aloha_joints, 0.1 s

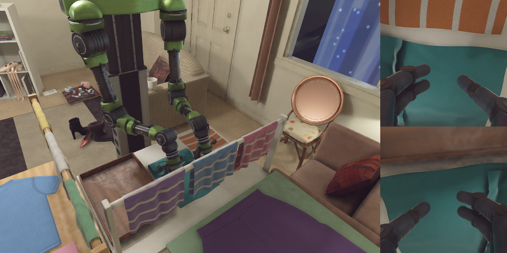R joints -19 8 94 -12 -68 -160, 540 -82 86, -9 0 -100, -100 0 9, 35, tips 0 -26 145, 12 25 147, -12 25 147. L joints -16 6 96 -10 -68 -163, 539 105 86, -8 0 -100, 100 0 -8, 35, tips 0 27 145, 12 -26 147, -12 -25 147. Torso joints 661. Base. Camera 1213 -531 1004, -63 50 -59, 60 80 5
[-0.280, 0.111, 1.672, -0.177, -1.191, -2.845, 0.28, 0.000, 0.027, 0.145, 0.012, -0.026, 0.147, -0.012, -0.025, 0.147, -0.328, 0.132, 1.645, -0.201, -1.194, -2.798, 0.28, 0.000, -0.026, 0.145, 0.012, 0.025, 0.147, -0.012, 0.025, 0.147, 0.661, 0.000, 0.000, 0.000]

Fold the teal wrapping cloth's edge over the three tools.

[-0.271, 0.177, 1.552, -0.200, -1.060, -2.831, 0.28, 0.000, 0.026, 0.145, 0.012, -0.026, 0.147, -0.012, -0.025, 0.147, -0.314, 0.193, 1.530, -0.227, -1.055, -2.785, 0.27, 0.000, -0.027, 0.145, 0.012, 0.025, 0.146, -0.012, 0.025, 0.147, 0.661, 0.000, 0.000, 0.000]
